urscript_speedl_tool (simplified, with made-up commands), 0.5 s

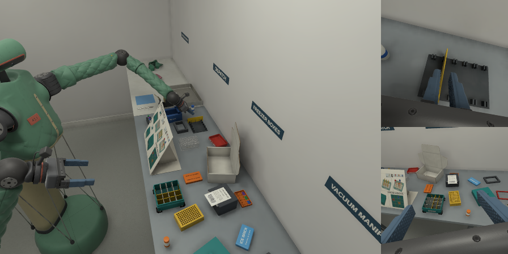R -356 585 545, 80 43 41, 51 -13 -85, 110. L 11 946 1497, 66 73 19, 28 0 -96, 16. Base. Camera 1042, 0 59 81, 100 0 0

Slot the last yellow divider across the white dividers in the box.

right: speedl(in_tool([0.000, 0.001, 0.001, 0.00, 0.00, 0.00]), a=5)
right: rq_move(0)
left: speedl(in_tool([0.004, 0.000, 0.098, 0.01, -0.01, 0.00]), a=5)
left: rq_move(218)
set_base([0.000, 0.000, 0.000])
